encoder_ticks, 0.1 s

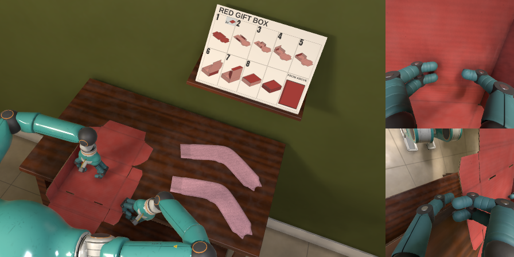R joints 75 113 -56 136 126 -45 -50, 360 -221 -7, -2 57 -82, 18 81 56, 0, tips 0 0 145, 12 11 108, -12 12 108. L joints 120 43 -72 103 92 -92 -2, 473 0 9, 0 -1 -100, -2 100 -1, 40, tips 0 29 130, 12 -28 131, -12 -28 131. Torso joints 278. Base. Camera -387 -546 1455, 66 12 -74, 32 -94 13
2904,3330,1415,3594,3483,1536,1476,0,0,0,145,12,11,108,-12,12,108,3413,2538,1228,3219,3093,1002,2022,40,0,29,130,12,-28,131,-12,-28,131,278,0,0,2048

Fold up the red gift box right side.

2905,3329,1416,3594,3483,1536,1476,0,0,0,145,12,12,108,-12,12,108,3409,2537,1225,3219,3088,1005,2022,40,0,29,130,12,-29,131,-12,-29,131,278,0,0,2048
